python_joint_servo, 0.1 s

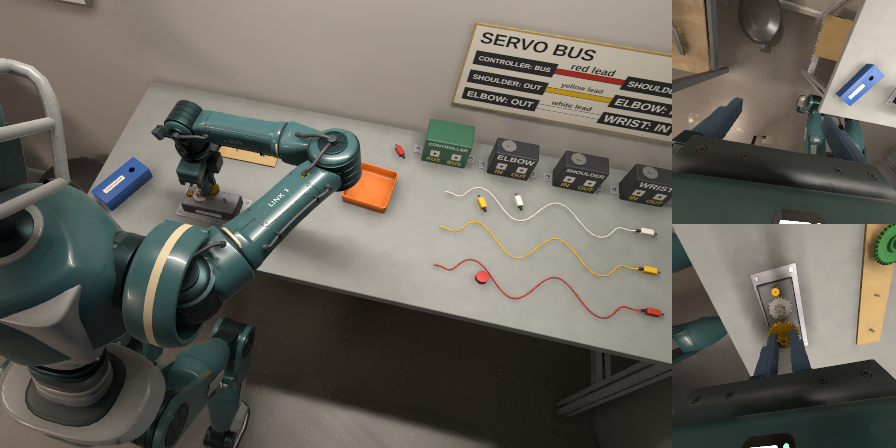R joints 92 33 -99 118 -92 82 -6, 364 -85 99, 0 1 -100, 100 1 0, 16. L joints 6 112 7 116 115 -92 27, 332 395 268, 0 0 -100, 0 -100 0, 110. Torso joints 323. Base. Camera -179 -498 1031, 48 11 -87, 24 -97 1
right.servo_j([1.610, 0.574, -1.722, 2.064, -1.600, 1.436, -0.096])
right.gripper.move(0.016)
left.servo_j([0.104, 1.952, 0.129, 2.033, 2.015, -1.603, 0.475])
left.gripper.move(0.110)
torso.move(0.323)
base.move(0.000, 0.000, 0.000)

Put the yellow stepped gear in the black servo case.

right.servo_j([1.599, 0.573, -1.730, 2.061, -1.615, 1.428, -0.096])
right.gripper.move(0.000)
